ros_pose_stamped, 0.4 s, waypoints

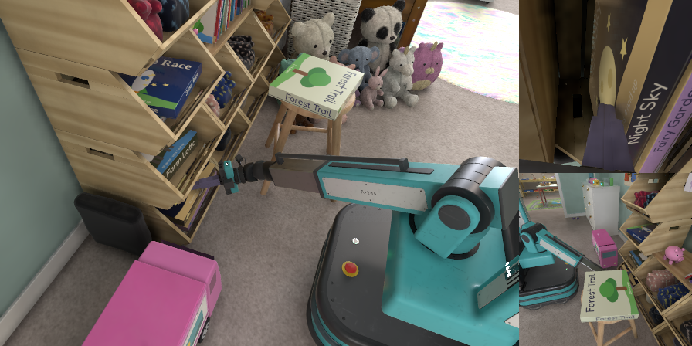R 809 -129 163, 85 48 -22, -25 0 -97, 0. Camera 349 596 1157, 18 -66 -73, -94 -34 7
pose: {position: {x: 0.8086, y: -0.1293, z: 0.1633}, orientation: {x: -0.650, y: 0.433, z: -0.280, w: 0.558}}
gripper: {position: 0.0000}

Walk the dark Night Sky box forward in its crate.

pose: {position: {x: 0.8016, y: -0.1291, z: 0.1523}, orientation: {x: -0.657, y: 0.439, z: -0.273, w: 0.549}}
